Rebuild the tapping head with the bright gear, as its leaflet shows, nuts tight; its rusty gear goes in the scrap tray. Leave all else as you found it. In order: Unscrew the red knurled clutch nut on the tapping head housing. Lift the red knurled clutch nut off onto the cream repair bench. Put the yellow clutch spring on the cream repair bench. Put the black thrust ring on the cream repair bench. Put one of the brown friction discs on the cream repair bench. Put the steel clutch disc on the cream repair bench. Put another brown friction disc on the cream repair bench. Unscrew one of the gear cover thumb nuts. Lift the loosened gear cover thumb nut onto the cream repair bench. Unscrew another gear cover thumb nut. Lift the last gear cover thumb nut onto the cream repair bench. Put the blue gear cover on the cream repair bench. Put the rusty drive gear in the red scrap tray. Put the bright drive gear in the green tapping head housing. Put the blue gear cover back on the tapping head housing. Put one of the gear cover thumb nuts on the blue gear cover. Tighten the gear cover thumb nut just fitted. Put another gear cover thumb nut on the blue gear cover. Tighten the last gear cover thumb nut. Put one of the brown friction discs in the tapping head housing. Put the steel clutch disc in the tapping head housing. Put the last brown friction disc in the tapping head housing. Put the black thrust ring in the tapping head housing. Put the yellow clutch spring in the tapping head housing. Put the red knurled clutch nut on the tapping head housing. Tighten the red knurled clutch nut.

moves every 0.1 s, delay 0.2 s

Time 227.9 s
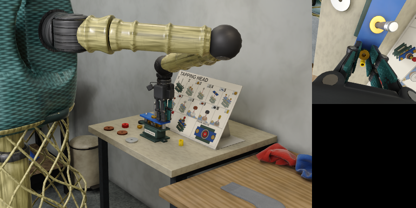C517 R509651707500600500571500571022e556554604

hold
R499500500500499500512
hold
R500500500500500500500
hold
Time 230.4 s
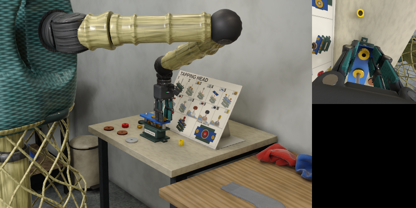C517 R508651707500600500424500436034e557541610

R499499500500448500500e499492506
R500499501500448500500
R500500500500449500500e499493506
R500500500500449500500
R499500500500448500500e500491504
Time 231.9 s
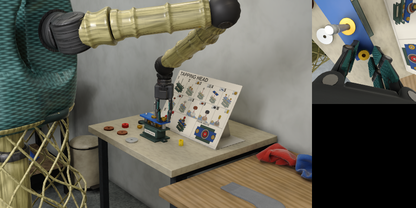C517 R508651707499600500599501486034e556529616

R500500501500501499500
R500500501500516499500e501505497
R500500500500537500500
R500500500500549500500e501508494
R500500500500552500500e501510493
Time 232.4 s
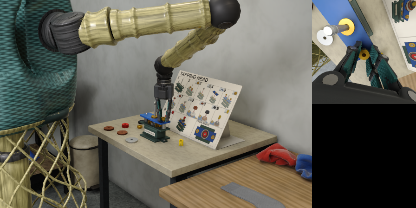C517 R508651707500600500597500476022e556530616

R500500501500552500500e501511494
R500500501500551500500
R500500501500552500500e501508494
R500500501500552500500e501510493
R500500500500551500500
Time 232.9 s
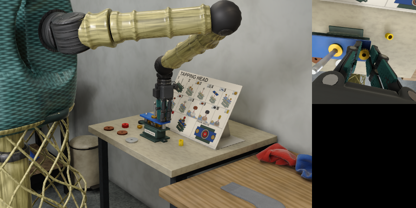C517 R509651707500600500536500407022e556535613

R500500500500551500500e500509495
R500500501500552500500
R500500501500552500500e500510496
R500500501500551500500
R500500501500551500500e500510495
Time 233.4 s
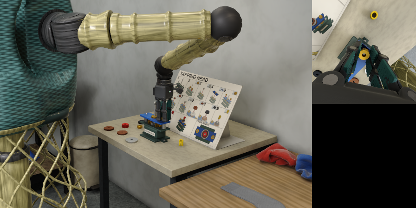C517 R509651707500600500442500419022e557539610

R500500501500552499500
R500500500500552499500e500509496
R500500501500552500500
R500500501500551500500e500508496
R500500501500551499500
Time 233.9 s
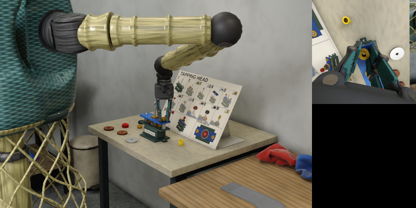C517 R509651707500600500400500494022e557544608

R500500500500552499500e500508496
R500500500500552499500
R500500500500551499500e500508498
R500500501500551500500
R500500501500552500500e499509497
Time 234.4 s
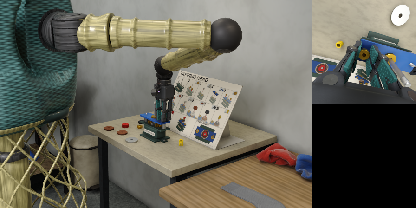C517 R509651707500600500448500585022e556548606

R499500501500552500500
R499500500500551500500e499508497
R499500500500551500500
R499500500500542500500e499508497
R499500500500521500500
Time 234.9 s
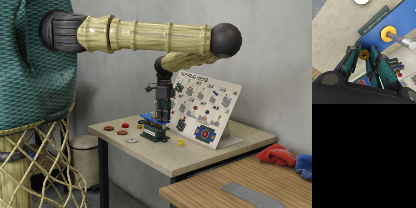C517 R509651707500600500543500591022e556553604

hold
hold
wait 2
R499500500500500500512
hold
hold
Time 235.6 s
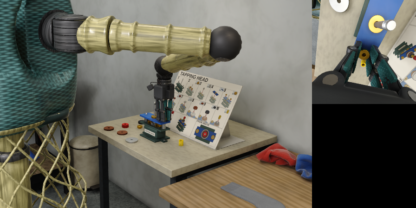C517 R509651707500600500573500568022e556555603

R500500501
R500500501500490499500
R500500500500470499500
R499499500500454500500e500493504
R499499500500449500500
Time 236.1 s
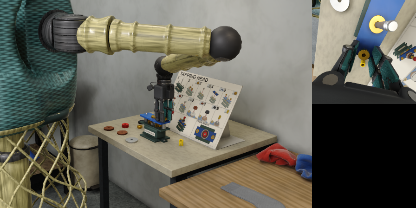C517 R509651707500600500569500572034e556554604

R500500500500449500500e500495503
R500500500499449500500
R500499501499448500500e501493504
R500499501500448500500
R499500500500449500500e500493504
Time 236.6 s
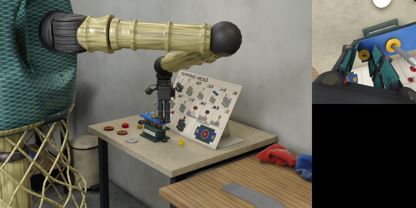C517 R509651707500600500483500599034e556550605

R499500500500449500500
R500500501500448500500e500494504
R500499501500448500500
R499499500499449500500e501492503
R499499500500449500500
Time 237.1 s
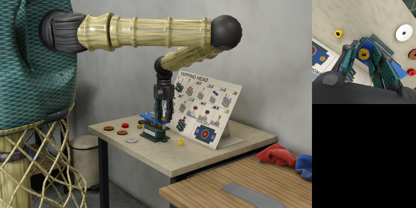C517 R509651707500600501408500539034e557546607

R499501500500449500500e500493504
R500500500500448500500
R500499500500448500500e500491503
R500499501500449500500e500493504
R499500500500449499500
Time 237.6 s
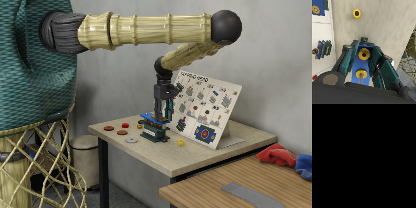C517 R509651707500600500416500445034e557541609

R499500500500448499500e500492505
R500499500500448500500
R500499500500449500500e499492505
R500500500499449500500e500494505
R499500501499449500500
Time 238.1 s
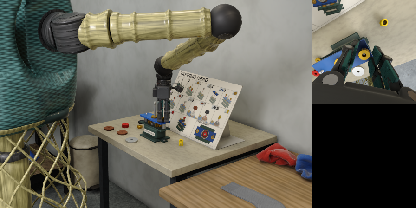C517 R509651707500600501500501400034e557536612

R499499501500449500500e499491507
R499499500500448500500
R500499500500448500500e499491505
R500500500500454500500
R500500500500473500500
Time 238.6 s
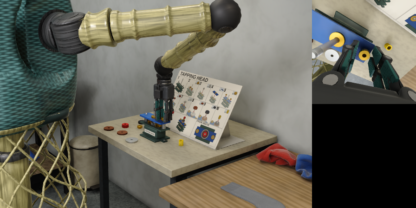C517 R508651707500600500583500445034e556531615

hold
hold
R499500500500500500466
hold
hold
